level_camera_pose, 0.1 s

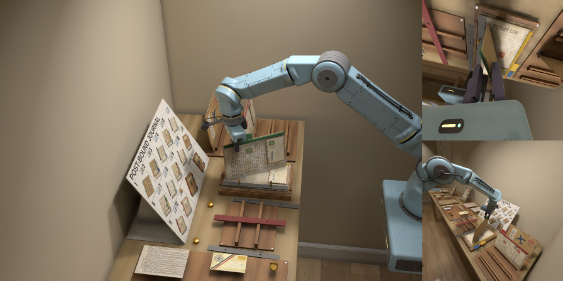R 21 1080 1381, 4 99 -12, -25 13 96, 18. Base. Camera 1240, -3 61 79, 100 5 0
R505770595504599488475513596018 B500500500

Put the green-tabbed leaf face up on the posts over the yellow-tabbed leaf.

R506770595504599486476514596017
